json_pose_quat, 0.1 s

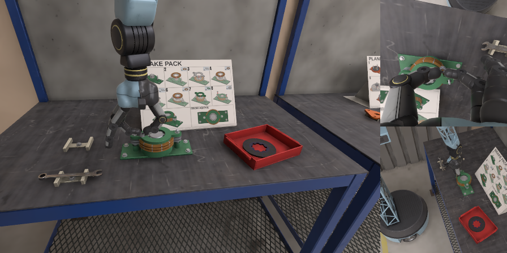R 565 -286 111, 0 0 -100, -2 100 0, 5, tips 0 -18 158, 30 94 176, 0 11 160, -30 94 176. Base. Camera -1 -283 447, 84 -24 -49, -25 -97 4
{"arm": {"position": [0.565, -0.286, 0.111], "rotation": [0.002, -0.011, 1.000, 0.000], "gripper": 0.005, "thumb": [0.000, -0.018, 0.158], "index": [0.030, 0.094, 0.176], "middle": [0.000, 0.011, 0.160], "ring": [-0.030, 0.094, 0.176]}, "base": [0.000, 0.000, 0.000]}

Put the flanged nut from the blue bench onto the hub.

{"arm": {"position": [0.585, -0.277, 0.110], "rotation": [0.004, -0.066, 0.998, 0.003], "gripper": 0.000, "thumb": [0.000, -0.014, 0.157], "index": [0.030, 0.095, 0.176], "middle": [0.000, 0.005, 0.157]}}
